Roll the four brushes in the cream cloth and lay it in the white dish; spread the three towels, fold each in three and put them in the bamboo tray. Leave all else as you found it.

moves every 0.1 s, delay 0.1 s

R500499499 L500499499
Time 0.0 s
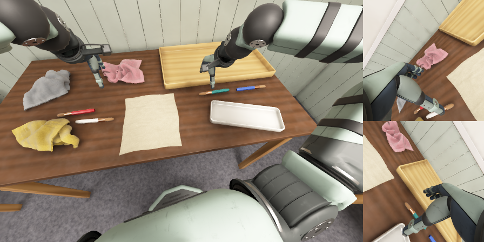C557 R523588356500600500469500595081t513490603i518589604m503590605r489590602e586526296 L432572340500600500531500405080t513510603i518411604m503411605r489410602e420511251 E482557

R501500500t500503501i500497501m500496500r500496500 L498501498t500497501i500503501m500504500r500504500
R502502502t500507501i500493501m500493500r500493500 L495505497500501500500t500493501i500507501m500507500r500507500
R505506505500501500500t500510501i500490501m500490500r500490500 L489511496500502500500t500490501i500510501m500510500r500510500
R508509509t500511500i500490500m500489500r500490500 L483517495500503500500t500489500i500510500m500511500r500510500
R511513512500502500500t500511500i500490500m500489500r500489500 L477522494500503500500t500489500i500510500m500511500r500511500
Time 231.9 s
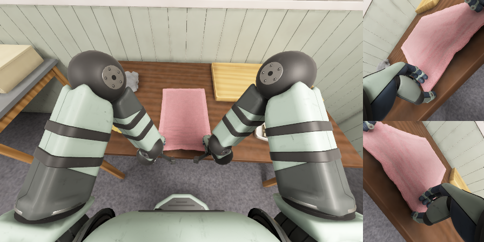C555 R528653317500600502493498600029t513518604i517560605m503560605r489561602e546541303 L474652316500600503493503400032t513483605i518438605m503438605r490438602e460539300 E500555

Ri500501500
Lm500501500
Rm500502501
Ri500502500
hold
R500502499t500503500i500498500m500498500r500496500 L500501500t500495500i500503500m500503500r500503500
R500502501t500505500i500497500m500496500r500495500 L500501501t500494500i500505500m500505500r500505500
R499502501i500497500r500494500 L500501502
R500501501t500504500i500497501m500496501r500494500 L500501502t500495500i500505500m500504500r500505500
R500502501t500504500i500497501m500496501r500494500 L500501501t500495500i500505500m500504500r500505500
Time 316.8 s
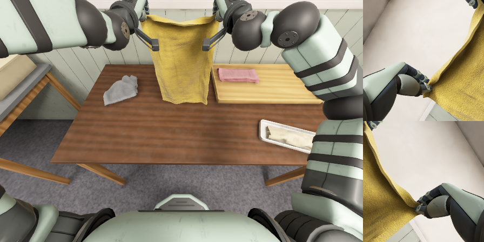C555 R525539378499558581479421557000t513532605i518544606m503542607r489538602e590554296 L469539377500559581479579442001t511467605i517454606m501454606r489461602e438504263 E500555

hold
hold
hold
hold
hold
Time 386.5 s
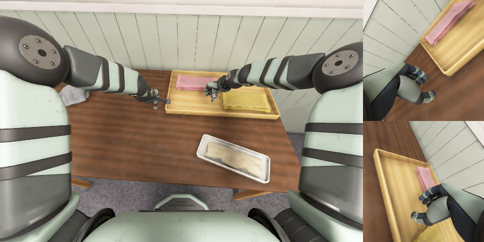C555 R535624373500600500458500591031t513518604i518561605m504561605r490561602e572534296 L466624361500600500504500400030t513482604i518439606m503439605r490439602e448525292 E500555

B510575510
B510575509
B510576510
B510577509
B510576510
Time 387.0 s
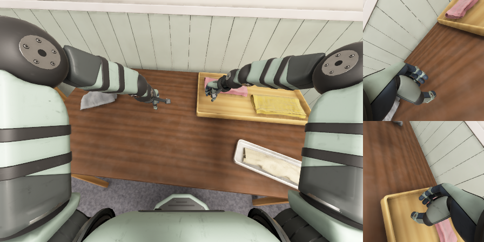C555 R535624373500600500458500591031t513518604i518561605m504561605r490561602e572534296 L466624361500600500503500400030t513482604i518439606m503439605r490439602e448525292 E500555

B510576509
B510574509
B509573509
B509570509
B509568509
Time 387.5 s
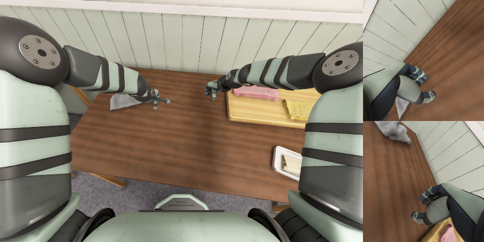C555 R535624373500600500458500591031t513518604i518561605m504561605r490561602e572534296 L466624361500600500503500400030t513482604i518439606m503439605r490439602e448525292 E500555

B509566508
B508562508
B508560508
B508556507
B507552506
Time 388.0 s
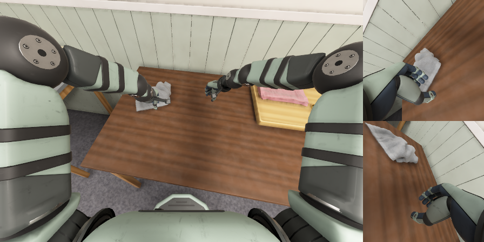C555 R535624373500600500458500591031t513518604i518561605m504561605r490561602e571534296 L466624361500600500503500400030t513482604i518439606m503439605r490439602e448525292 E500555

B507549506
B506545506
B505540505
B505535504
B504531504
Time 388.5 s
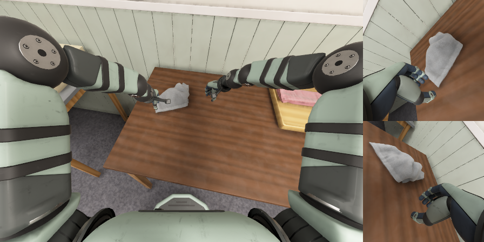C555 R535624373500600500458500591031t513518604i518561605m504561605r490561602e571534296 L466624361500600500503500400030t513482604i518439606m503439605r490439602e447525292 E500555

B504526503
B503521503
R501499499 B502515502
B501511502
hold
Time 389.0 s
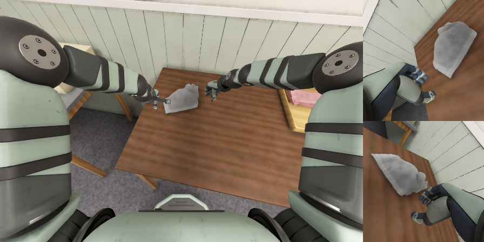C555 R535624373500600500458500591031t513518604i518561605m504561605r490561602e569534296 L466624361500600500503500400030t513482604i518439606m503439605r490439602e446525292 E500555

hold
hold
hold
hold
hold
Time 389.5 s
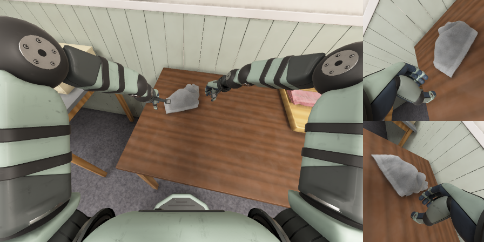C555 R535624373500600500458500591031t513518604i518561605m504561605r490561602e568534297 L466624361500600500503500400030t513482604i518439606m503439605r490439602e444525292 E500555

L500502500
L503506502500501500500
L507512505500503500500
L510517509500504500500
L513522511500505500500
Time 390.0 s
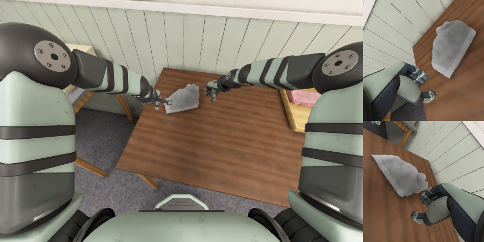C555 R535624373500600500458500591031t513518604i518561605m504561605r490561602e568534297 L468628363500600500501500400030t513482604i518439606m503439605r490439602e445528294 E500555

L514525513500506500500
L514526513501506500500
L514525512501505499500
L513523511500505499500
L512520509500505500500
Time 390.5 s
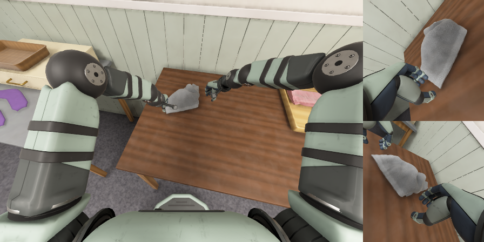C555 R535624373500600500458500591031t513518604i518561605m504561605r490561602e568534297 L476641370500600500491500400030t513482604i518439606m503439605r490439602e450540302 E500555

L508514506
L505509503500502500500
hold
hold
L499499499
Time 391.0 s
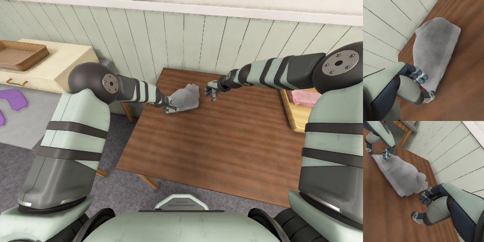C555 R535624373500600500458500591031t513518604i518561605m504561605r490561602e568534297 L479647372500600500486500401030t513482604i518439606m503439605r490439602e452548305 E500555

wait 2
L500502500501498500500
L501504500501497500500
L502505500500497500500
L501505501500497500500
L501506500500497500500
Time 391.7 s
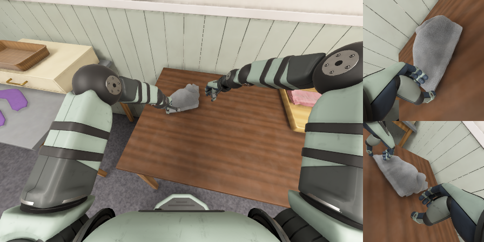C555 R535624373500600500458500591031t513518604i518561605m504561605r490561602e568534297 L479649373500600500490500401030t513482604i518439606m503439605r490439602e453549305 E500555

L501505500500497500500
L501503500
hold
hold
hold
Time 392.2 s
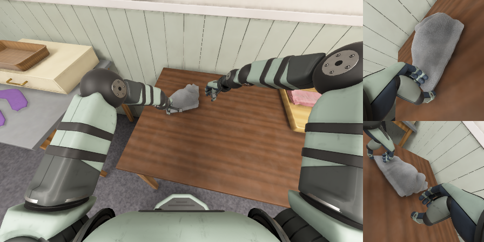C555 R535624373500600500458500591031t513518604i518561605m504561605r490561602e568534297 L480651374500600500494500400030t513482604i518439606m503439605r490439602e455552306 E500555

hold
L499501499
hold
L499501499
L499501499
Li500499500m500499500
L499502498
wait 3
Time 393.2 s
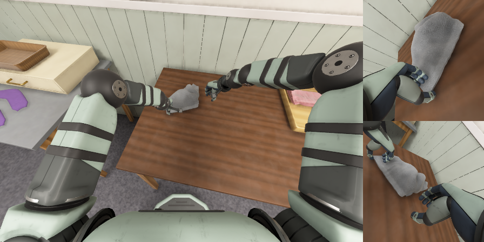C555 R535624373500600500458500591031t513518604i518561605m504561605r490561602e568534297 L480652374500600500494500400030t513482604i518439605m503439605r490439602e455552306 E500555

L499501500t500497500i500504500m500503500r500503500
L500501501t500496500i500505500m500505500r500505500
L500502501t500496500i500505500r500505500
L499502501t500496500i500505500m500504500r500505500
L499502501t500497500i500505500m500504500r500505500
L500502501t500497500i500505500m500504500r500505500
